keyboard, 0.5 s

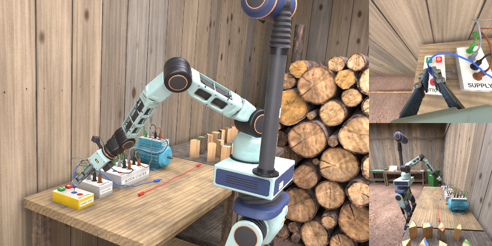R -395 542 1448, -68 71 19, 28 1 96, 13. Base. Camera 646, 1 19 98, 100 -6 0

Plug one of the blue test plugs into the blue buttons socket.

> d6 f2 s6 x6
